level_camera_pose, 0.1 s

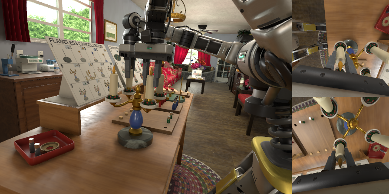R -63 85 720, 0 100 0, -36 0 -93, 27. L 22 85 550, 0 100 0, -86 0 51, 27. Base. Camera 340, 2 24 97, 100 -7 0
R484521430500600500464500407027 L505521387500600500414500551027 B500500500

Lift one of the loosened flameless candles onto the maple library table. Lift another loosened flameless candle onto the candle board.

R484521430500600500473500404000 L505520387500600500410500543000
